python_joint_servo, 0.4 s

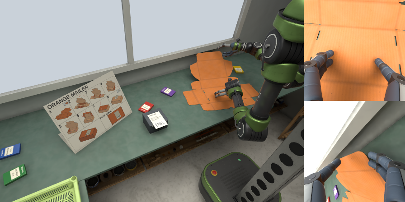R joints 11 13 88 84 -57 74, 715 -184 991, 76 34 -56, -19 -70 -69, 66, tips 0 -42 145, 12 41 146, -12 41 146. L joints -31 -15 108 34 -55 82, 433 -15 821, 58 -10 -81, -24 -97 -5, 100, tips 0 59 145, 12 -57 147, -12 -59 146. Torso joints 656. Base. Camera -245 877 1685, 66 -31 -68, -42 -91 0
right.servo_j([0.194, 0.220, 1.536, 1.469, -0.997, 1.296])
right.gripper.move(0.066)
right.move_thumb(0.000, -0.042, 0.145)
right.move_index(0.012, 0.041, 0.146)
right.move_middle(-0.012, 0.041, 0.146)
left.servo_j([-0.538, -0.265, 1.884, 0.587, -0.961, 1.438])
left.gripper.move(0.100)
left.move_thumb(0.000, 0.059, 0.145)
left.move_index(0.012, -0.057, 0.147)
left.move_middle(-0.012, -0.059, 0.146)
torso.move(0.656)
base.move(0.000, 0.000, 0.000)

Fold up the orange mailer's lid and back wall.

right.servo_j([0.192, 0.344, 1.207, 1.530, -1.016, 1.097])
right.gripper.move(0.049)
right.move_middle(-0.012, 0.025, 0.145)
left.servo_j([-0.529, -0.256, 1.840, 0.604, -0.972, 1.398])
left.gripper.move(0.085)
left.move_thumb(0.000, 0.058, 0.146)
left.move_middle(-0.012, -0.042, 0.148)
torso.move(0.655)
